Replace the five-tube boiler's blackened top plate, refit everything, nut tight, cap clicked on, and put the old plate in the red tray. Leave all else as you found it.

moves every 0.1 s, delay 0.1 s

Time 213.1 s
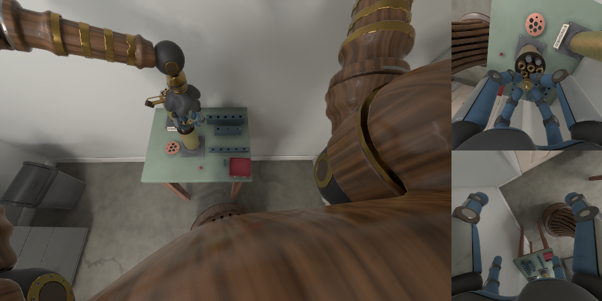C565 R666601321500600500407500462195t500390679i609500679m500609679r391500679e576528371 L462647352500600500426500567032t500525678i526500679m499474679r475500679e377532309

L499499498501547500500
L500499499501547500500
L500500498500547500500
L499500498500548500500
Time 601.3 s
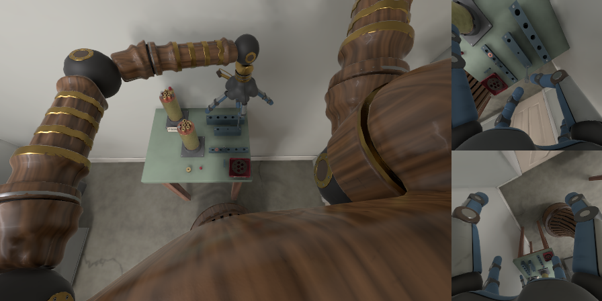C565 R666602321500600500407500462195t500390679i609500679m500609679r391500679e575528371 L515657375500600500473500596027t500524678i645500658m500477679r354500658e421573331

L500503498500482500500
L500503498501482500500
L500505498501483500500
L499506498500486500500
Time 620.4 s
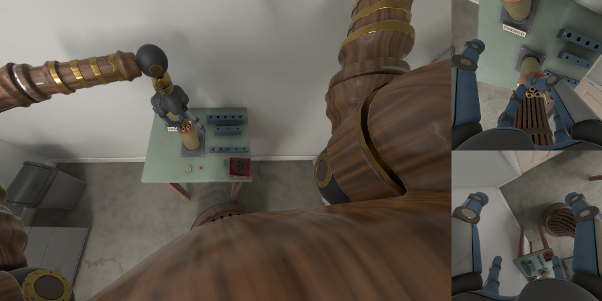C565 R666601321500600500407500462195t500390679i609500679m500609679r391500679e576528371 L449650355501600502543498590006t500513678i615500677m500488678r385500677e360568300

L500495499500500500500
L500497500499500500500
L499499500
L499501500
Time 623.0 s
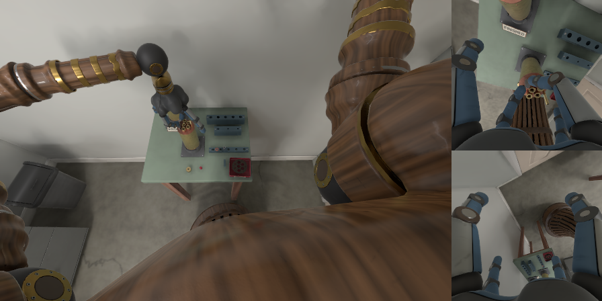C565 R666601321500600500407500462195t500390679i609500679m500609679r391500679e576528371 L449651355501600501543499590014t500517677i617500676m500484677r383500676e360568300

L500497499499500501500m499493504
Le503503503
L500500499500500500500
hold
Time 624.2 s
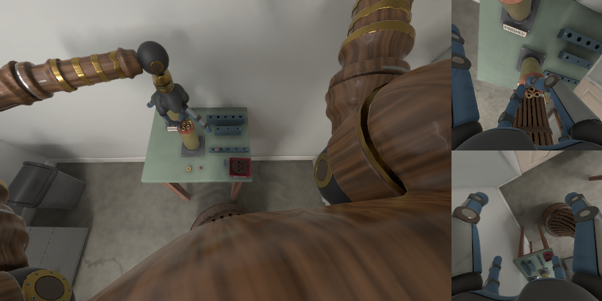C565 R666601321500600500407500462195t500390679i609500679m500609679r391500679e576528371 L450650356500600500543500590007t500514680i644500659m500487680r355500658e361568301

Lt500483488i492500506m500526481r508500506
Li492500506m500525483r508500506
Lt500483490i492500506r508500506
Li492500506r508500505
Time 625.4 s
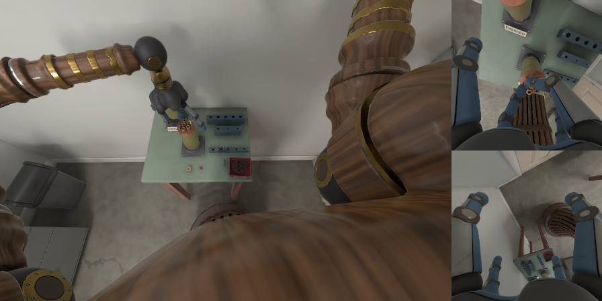C565 R666601321500600500407500462195t500390679i609500679m500609679r391500679e576528371 L449645355500600500543500590006t500513679i618500676m500488679r379500675e361565301

L499475498
L499464498
L500456498
L500452499
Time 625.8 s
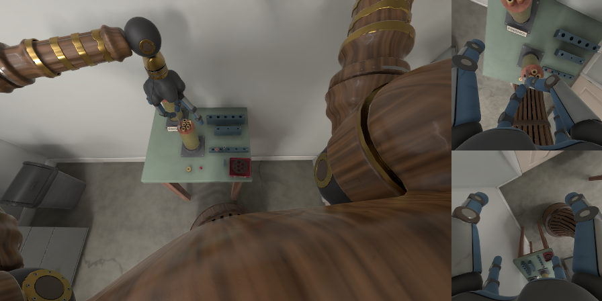C565 R666601321500600500407500462195t500390679i609500679m500609679r391500679e576528371 L449631355500600500543500590006t500513678i615500677m500488679r385500677e360557300

L499453499
L499459498
L499469498
L499480499
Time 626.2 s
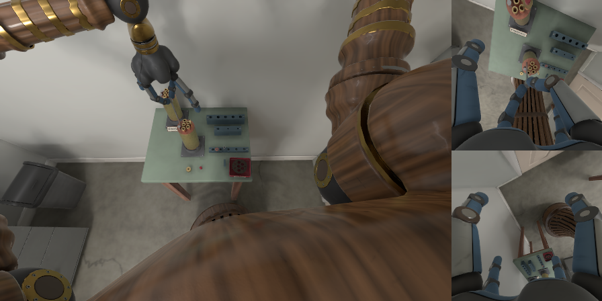C565 R666601321500600500407500462195t500390679i609500679m500609679r391500679e576528371 L449613355500600500543500590006t500513678i615500677m500488679r385500677e361547299

L499489499e502499502
hold
L500499498
Lm499526483
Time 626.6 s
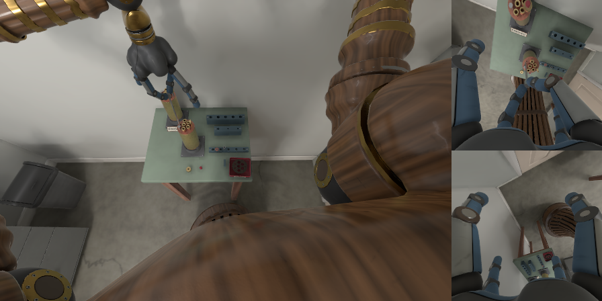C565 R666601321500600500407500462195t500390679i609500679m500609679r391500679e576528371 L449610355500600500543500590006t500513678i615500677m501488679r385500677e361546299

hold
hold
hold
hold
hold
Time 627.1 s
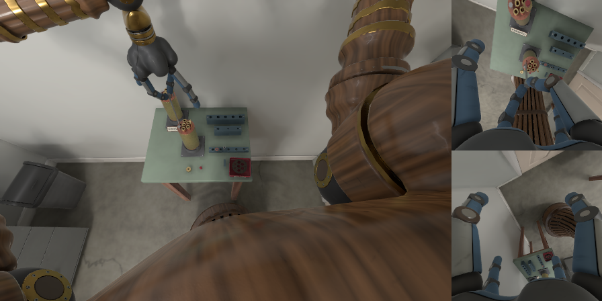C565 R666601321500600500407500462195t500390679i609500679m500609679r391500679e576528371 L449610355500600500543500590006t500513678i615500677m500488679r385500677e361546300

L499499499501500499500
hold
L499500498502500499500
hold
L499500497502500499500
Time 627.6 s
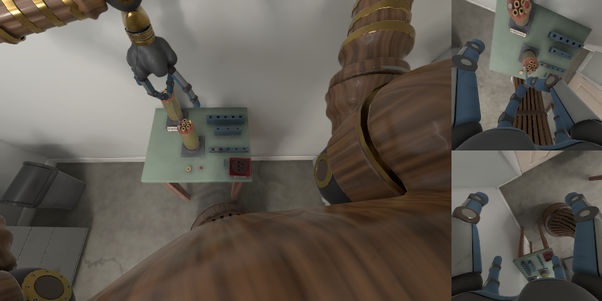C565 R666601321500600500407500462195t500390679i609500679m500609679r391500679e576528371 L449611355501600502543498590006t500513678i615500677m500488679r385500677e360547299

hold
hold
hold
hold
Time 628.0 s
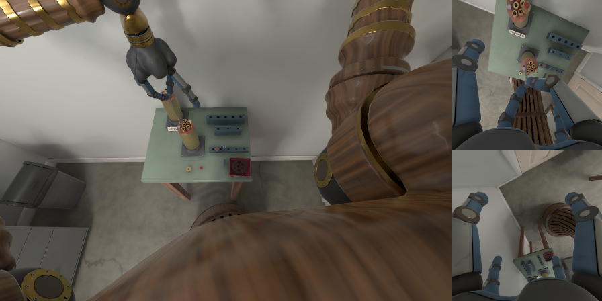C565 R666601321500600500407500462195t500390679i609500679m500609679r391500679e576528371 L449611355502600503543496590006t500513678i615500677m500488679r385500677e359547298

hold
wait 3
L499500498
L499502498
L499503498
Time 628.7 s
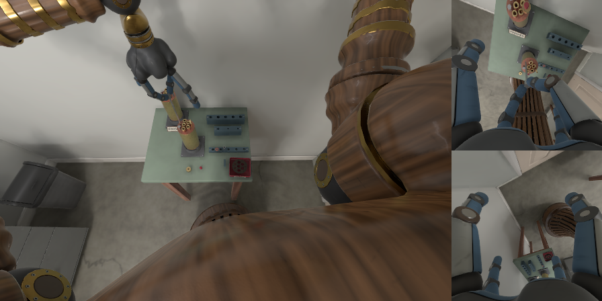C565 R666601321500600500407500462195t500390679i609500679m500609679r391500679e576528371 L449612355502600503543496590006t500513678i615500677m500488679r385500677e359547298

L499503498
L499503498
hold
hold
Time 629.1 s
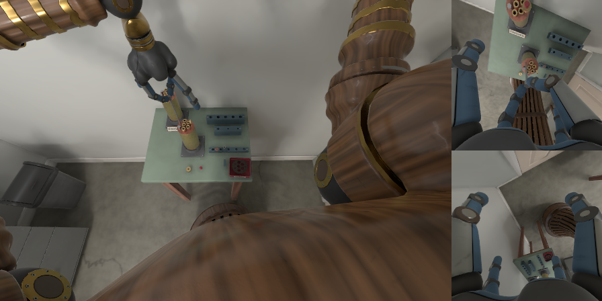C565 R666601321500600500407500462195t500390679i609500679m500609679r391500679e576528371 L449613355502600503543496590006t500513678i615500677m500488679r385500677e359548298

hold
L500504498
L500510498
L500518499
L499525499
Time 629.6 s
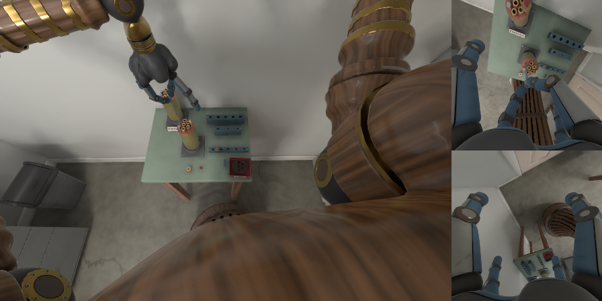C565 R666601321500600500407500462195t500390679i609500679m500609679r391500679e576528371 L449617355502600503543496590006t500513678i615500677m500488679r385500677e359550298

L499533499
L499540499500500500500
L500544498
L500543498
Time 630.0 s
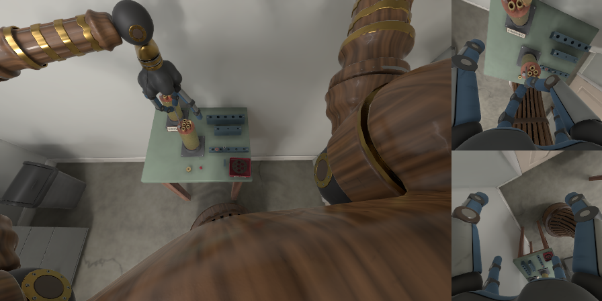C565 R666601321500600500407500462195t500390679i609500679m500609679r391500679e576528371 L449635355502600502543497590006t500513678i615500677m500488679r385500677e359559299

L499537498e500525500
L499528498
L499519498
L499512498
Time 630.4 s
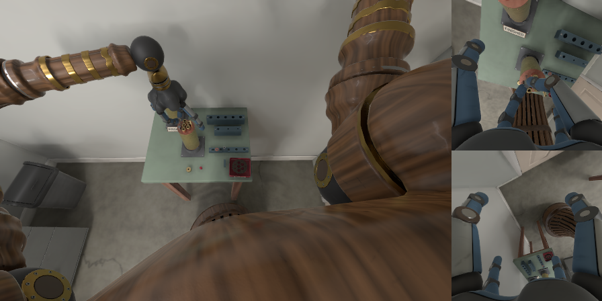C565 R666601321500600500407500462195t500390679i609500679m500609679r391500679e576528371 L449648355502600502543497590006t500513678i615500677m500488679r385500677e359568299

L500507499
L500505498
L499503498
L499501498
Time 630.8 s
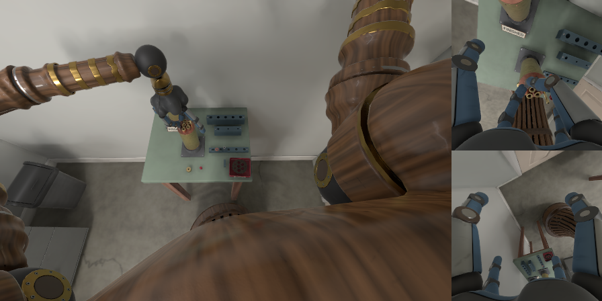C565 R666602321500600500407500462195t500390679i609500679m500609679r391500679e576528371 L449651355502600503543497590006t500513679i615500677m500488679r385500677e359569299

hold
hold
L499497498
L499494498
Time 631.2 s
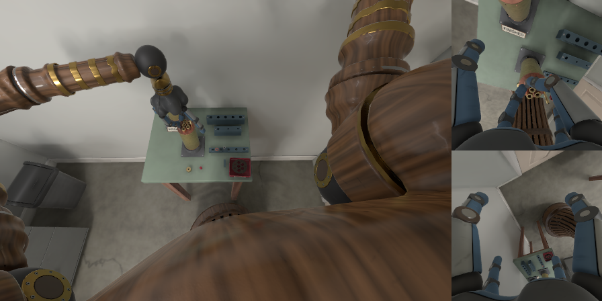C565 R666602321500600500407500462195t500390679i609500679m500609679r391500679e576528371 L449650355502600503543497590006t500513679i615500677m500488679r385500677e359569299

L500495498
hold
L500499498
hold
L499501498
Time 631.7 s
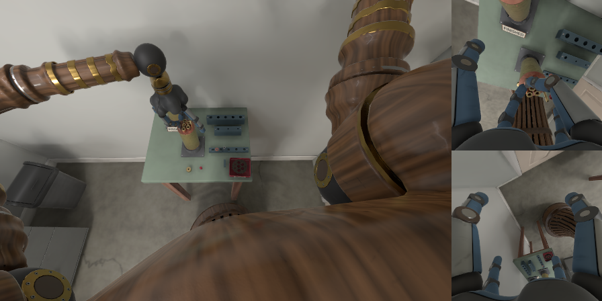C565 R666601321500600500407500462195t500390679i609500679m500609679r391500679e576528371 L449650355502600503543497590006t500513679i615500677m500488679r385500677e359569299

L499503498
L500503499
L500502499500500501500
hold
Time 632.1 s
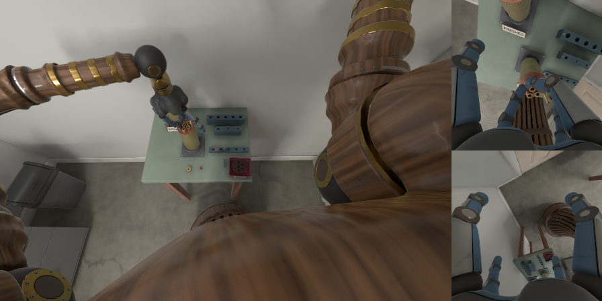C565 R666601321500600500407500462195t500390679i609500679m500609679r391500679e576528371 L450651355501600503543497590006t500513679i615500677m500488679r385500677e360569299

L499501498
hold
hold
L499498498
L499495498
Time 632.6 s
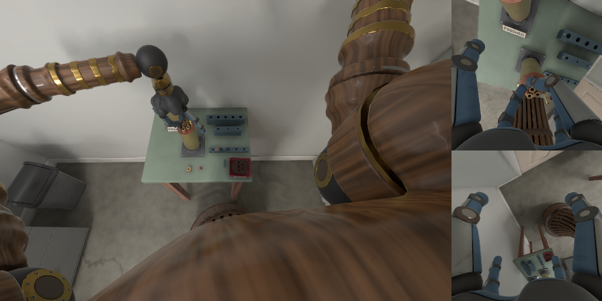C565 R666601321500600500407500462195t500390679i609500679m500609679r391500679e576528371 L449650355501600502543497590006t500513679i615500677m500488679r385500677e360569300

L499495498
L499497499500500499500
hold
L499500499
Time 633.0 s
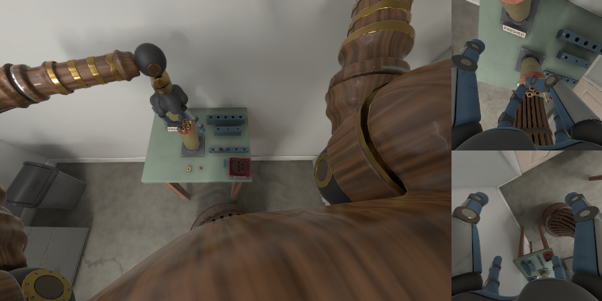C565 R666601321500600500407500462195t500390679i609500679m500609679r391500679e576528371 L449650355502600502543497590006t500513679i615500677m500488679r385500677e359568299

L499501499
L499502498
L499503498
L499503498
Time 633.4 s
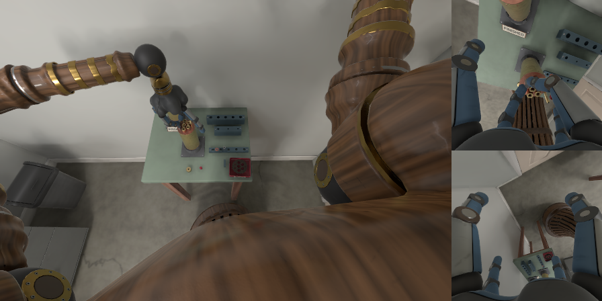C565 R666601321500600500407500462195t500390679i609500679m500609679r391500679e576528371 L449651355502600502543497590006t500513679i615500677m500488679r385500677e359569299

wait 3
Lt500492495m499514492
Lt500501500m500501500
Lm500499500
Lt500501500m500498500
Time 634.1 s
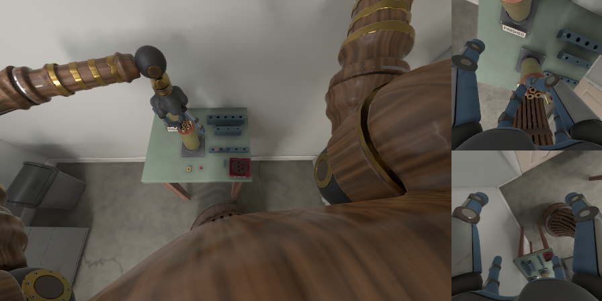C565 R666601321500600500407500462195t500390679i609500679m500609679r391500679e576528371 L449651355502600502543497590008t500515679i615500677m501487679r385500677e359569299

Lt500501499m500497499
Lt500502500i502500499m499496500r498500499
Lt500505499i513500493m499493500r487500493
Lt500504500i517500491m499493501r483500491
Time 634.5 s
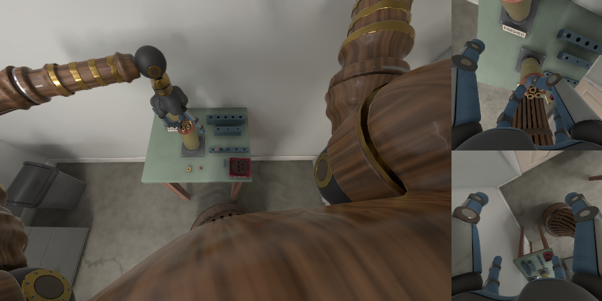C565 R666601321500600500407500462195t500390679i609500679m500609679r391500679e576528371 L449651355502600502543497590012t500517679i616500676m501485678r384500676e359569299

Lt500502500i521500487m499493501r479500487
Lm498495501
L500500499t500499500i511500492r489500492
Li507500495r493500495
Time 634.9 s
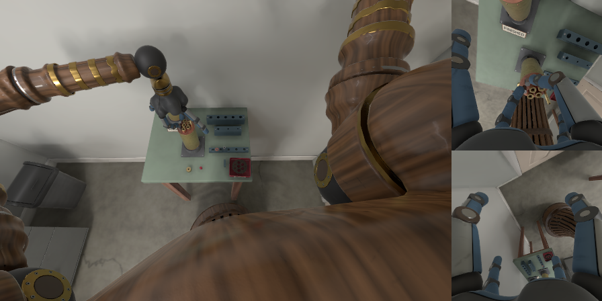C565 R666601321500600500407500462195t500390679i609500679m500609679r391500679e576528371 L449651355502600502543497590021t500520679i639500663m501479678r361500663e359569299

Li505500496m498498501r495500496
Li505500497r495500496
Lm497499501
L500497498t500503500m497495501
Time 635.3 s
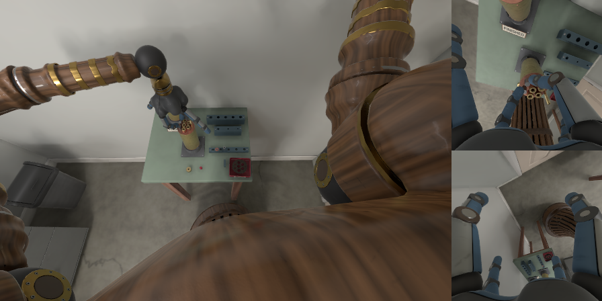C565 R666601321500600500407500462195t500390679i609500679m500609679r391500679e576528371 L449651355501600502543497590021t500519679i646500658m501479678r354500658e359569299

L500491498
L499482498t500503500m498495501
L499470498
L504468498500495500500m501502500
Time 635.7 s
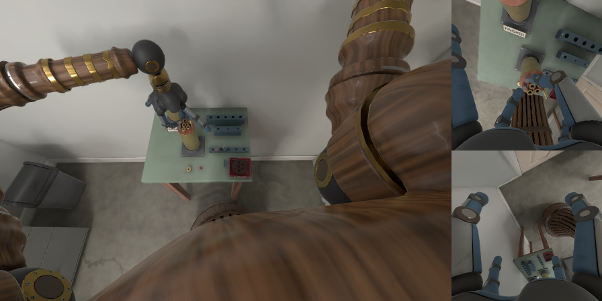C565 R666601321500600500407500462195t500390679i609500679m500609679r391500679e576528371 L449642355502600503542497591029t500523679i646500657m498474679r354500657e359565299

L511477497500489500500
L522489495499485500500m502503499
L533501494499483500500
L540507493499482500500e529510525
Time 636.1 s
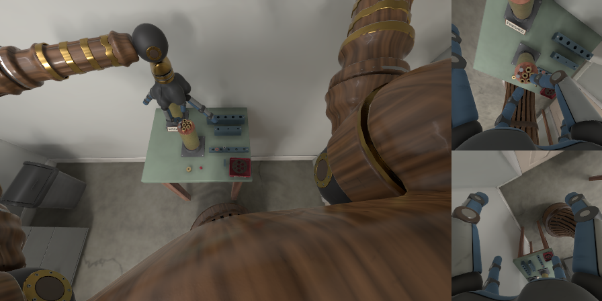C565 R666601322500600500407500462195t500390679i609500679m500609679r391500679e576528371 L459638354501600502523498597026t500523679i646500657m500477679r354500657e365562305

L541509491499482500500
L540509491500482500500
L540509491500482500500
L540511491499482500500
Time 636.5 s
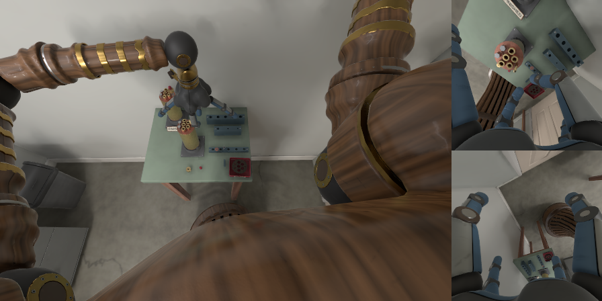C565 R666601321500600500407500462195t500390679i609500679m500609679r391500679e576528371 L479642350500600501492499600026t500523679i646500657m500477679r354500657e378565315

L540513491499482500500
L538521492500483499500
L535531492500485499500
L525541494500488500500
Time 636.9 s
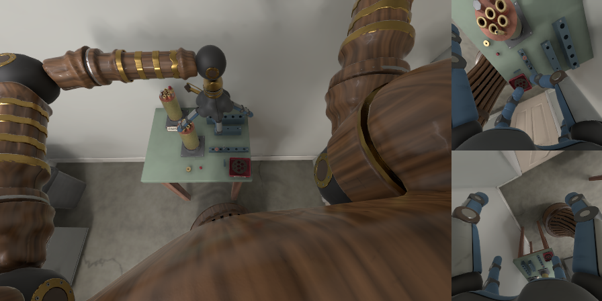C565 R666601321500600500407500462195t500390679i609500679m500609679r391500679e575528371 L493652348500600500470500595026t500523679i646500657m500477679r354500657e392571322

L514548496501493500500
L505551497e509534498
L501552498e507534496
L499550499
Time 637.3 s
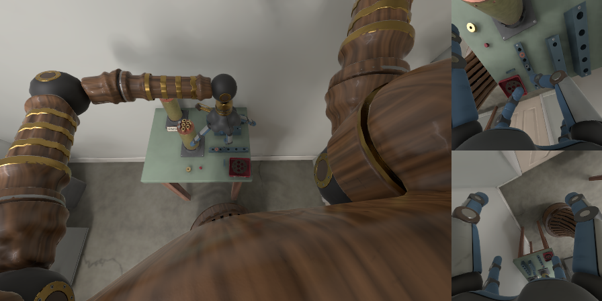C565 R666601321500600500407500462195t500390679i609500679m500609679r391500679e575528371 L498677347499600500464500593026t500523679i646500657m500477679r354500657e398585323

L499544499
L499533499
L499521499
L499511498
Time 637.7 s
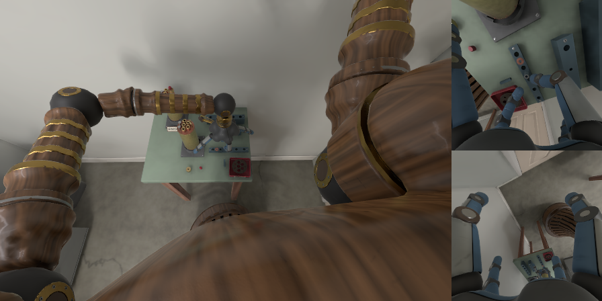C565 R666601321500600500407500462195t500390679i609500679m500609679r391500679e575528371 L497690347500600500464500593026t500523679i646500657m500477679r354500657e400593321

hold
hold
hold
hold
hold
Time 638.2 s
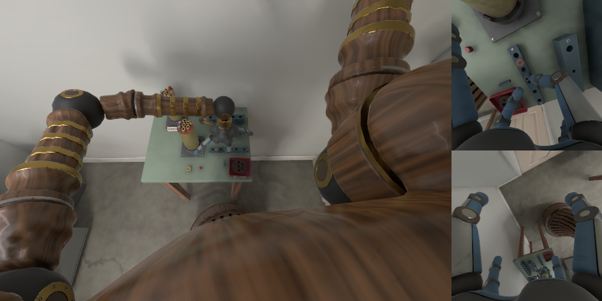C565 R666601321500600500407500462195t500390679i609500679m500609679r391500679e575528371 L497691347500600500464500593026t500523679i646500657m500477679r354500657e400594321

L499503499
L499508499
L499513499
L499514499
L499512498
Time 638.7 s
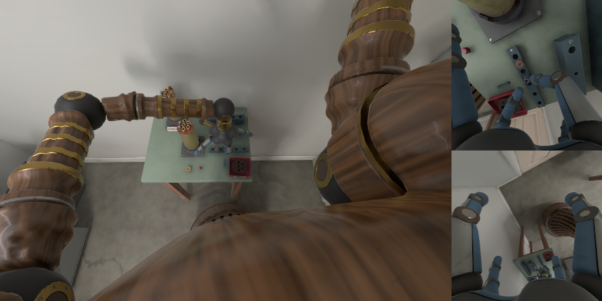C565 R666601321500600500407500462195t500390679i609500679m500609679r391500679e575528371 L497695347500600500464500593026t500523679i646500657m500477679r354500657e400596320

L499508498
hold
L500500499
hold
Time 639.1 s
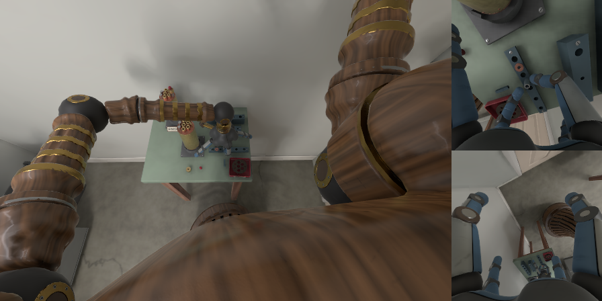C565 R666601321500600500407500462195t500390679i609500679m500609679r391500679e575528371 L497698347500600500464500593026t500523679i646500657m500477679r354500657e401597320

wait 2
Lt500495500m500504500
hold
Lt500495500m500504500
Lt500495500m500505500
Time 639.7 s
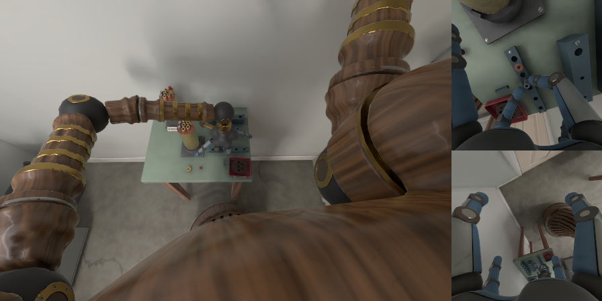C565 R666601321500600500407500462195t500390679i609500679m500609679r391500679e575528371 L497698347500600500464500593017t500517679i646500657m500481679r354500657e401597320

Lt500495500m500505500
Lt500495500m500505500
Lt500495500m500505500
Lt500499499m500502499
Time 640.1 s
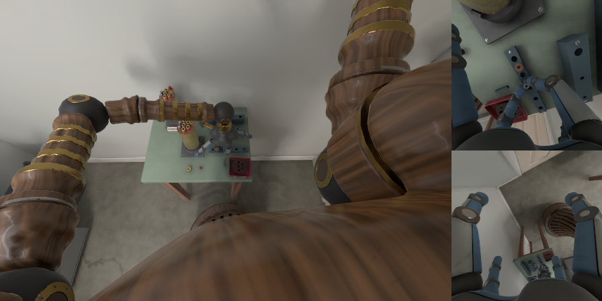C565 R666601321500600500407500462195t500390679i609500679m500609679r391500679e575528371 L497698347500600500464500593009t500513679i646500657m500484680r354500657e401597320

Lt500494496i497500503m500510494r503500503
Lt500489492i493500506m500518488r507500506
Lt500485491i492500506m500522486r508500506
Li492500506m500520487r508500506
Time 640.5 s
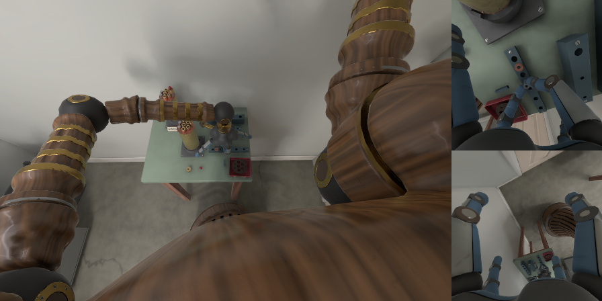C565 R666601321500600500407500462195t500390679i609500679m500609679r391500679e575528371 L497698347500600500464500593006t500512678i640500662m500486678r360500662e401597320

Li492500506r508500506
Li492500505r508500505
Li492500505r508500505
Li492500505r508500505
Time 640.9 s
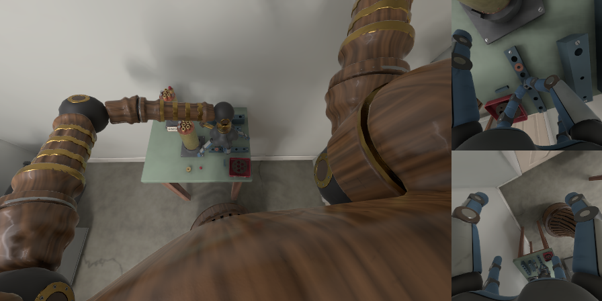C565 R666601321500600500407500462195t500390679i609500679m500609679r391500679e575528371 L497698347500600500464500593006t500512678i630500669m500486678r370500669e401597320

Li492500505r508500505
L499497499i492500505r508500505
L499492499i491500504r509500504
L499485498i493500504r508500504
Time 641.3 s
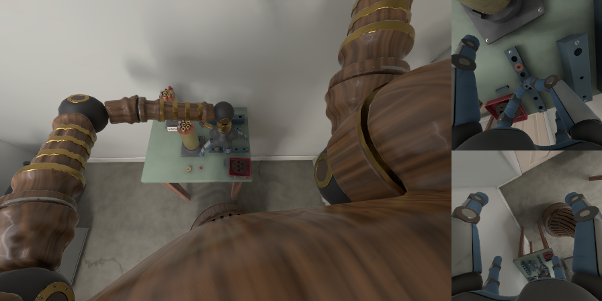C565 R666601321500600500407500462195t500390679i609500679m500609679r391500679e575528371 L497697347500600500464499593006t500512678i621500674m500486678r378500674e400597320

L500478498500501500500i494500503r506500503
L500469499500503500500
L499459499500504500500
L499452499499505500500
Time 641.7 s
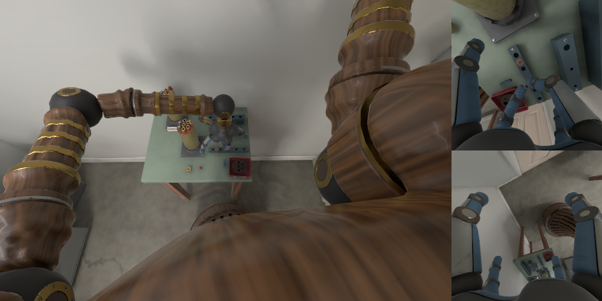C565 R666601321500600500407500462195t500390679i609500679m500609679r391500679e575528371 L497683347500600501467499594006t500512678i616500677m500486678r384500677e398589322

L499449499499506500500
L499447499500506500500
L499447499500506500500
L495449499499507500500
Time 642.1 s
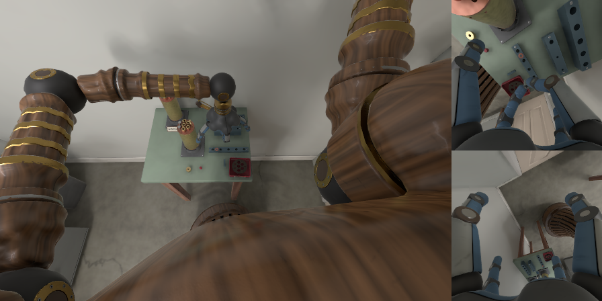C565 R666601321500600500407500462195t500390679i609500679m500609679r391500679e575528371 L497661347500600501476499597006t500512678i616500677m500486678r384500677e396576323

L486451500499507500500
L475457503499507500500
L464465504500507500500
L456474506500507500500
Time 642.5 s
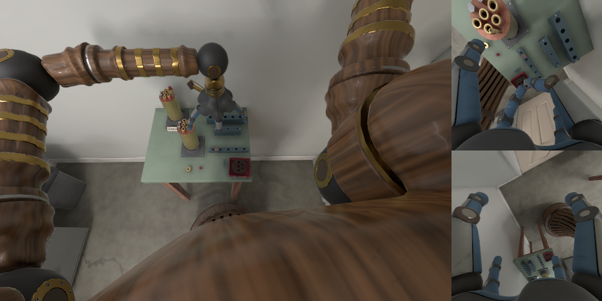C565 R666601321500600500407500462195t500390679i609500679m500609679r391500679e575528371 L487642349500600501487499599006t500512678i616500677m500486678r384500677e386565320

L452482506499506500500
L453487506499505501500e468495479
L459490505500505501500e472499481
L470493504500504500500e481499485
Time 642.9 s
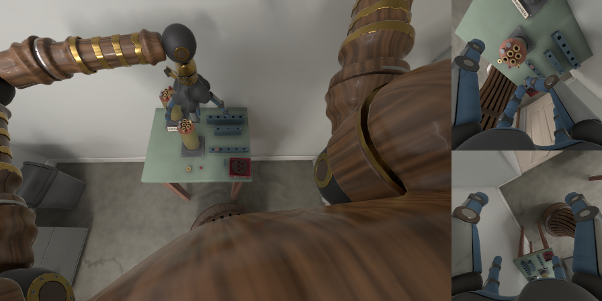C565 R666601321500600500407500462195t500390679i609500679m500609679r391500679e576528371 L466636352501600500496500600006t500512678i616500677m500486678r384500677e371562310

L481497502
L490499500500501501500
hold
hold
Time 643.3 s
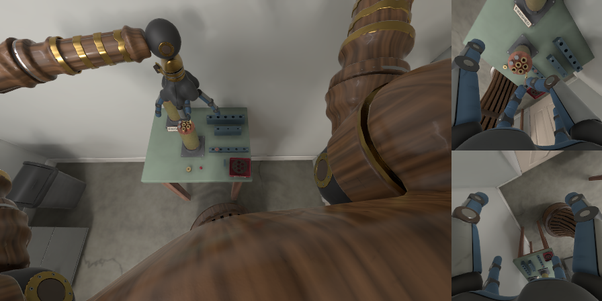C565 R666601321500600500407500462195t500390679i609500679m500609679r391500679e576528371 L462635352500600500498500600006t500512678i616500677m500486678r384500677e368561307

hold
hold
hold
L498502499
L498505500
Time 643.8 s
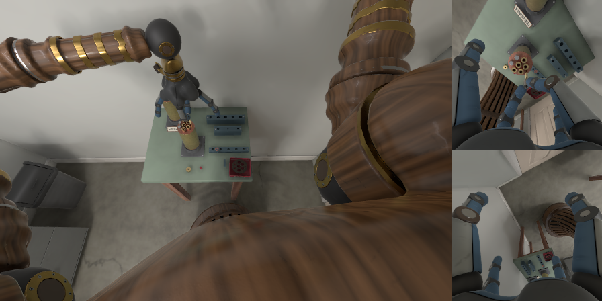C565 R666601321500600500407500462195t500390679i609500679m500609679r391500679e576528371 L462636352500600500498500600006t500512678i616500677m500486678r384500677e368561307

L499508500
L499508499
L499507499
L499505499
